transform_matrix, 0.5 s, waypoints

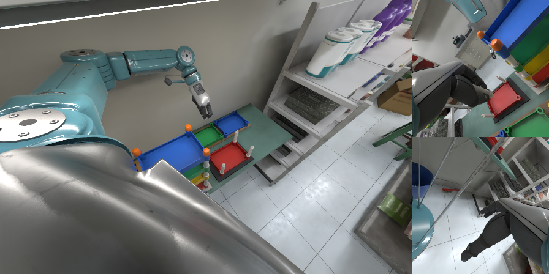R 129 -223 743, 4 -4 -100, 92 38 2, 96, tips 15 -12 123, 21 106 124, 4 106 125. L 413 324 1181, 12 -7 -99, 30 95 -3, 10, tips 15 -32 124, 22 -57 126, 4 -58 126. Base. Head 38 53. Camera 74 46 1602, 47 37 -80, 62 -79 0
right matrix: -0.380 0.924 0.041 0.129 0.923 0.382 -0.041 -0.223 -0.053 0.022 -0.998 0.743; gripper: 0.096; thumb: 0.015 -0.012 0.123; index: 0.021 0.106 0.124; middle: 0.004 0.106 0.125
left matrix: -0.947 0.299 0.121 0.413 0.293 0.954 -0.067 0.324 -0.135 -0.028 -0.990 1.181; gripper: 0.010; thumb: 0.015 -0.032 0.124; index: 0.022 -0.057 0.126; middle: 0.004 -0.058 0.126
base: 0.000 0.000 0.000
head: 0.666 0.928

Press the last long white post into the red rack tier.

right matrix: -0.380 0.924 0.041 0.129 0.923 0.381 -0.040 -0.223 -0.053 0.022 -0.998 0.743
left matrix: -0.979 0.114 0.167 0.433 0.110 0.993 -0.031 0.305 -0.169 -0.012 -0.986 1.066; gripper: 0.000; thumb: 0.016 -0.047 0.120; index: 0.021 -0.046 0.122; middle: 0.004 -0.053 0.123
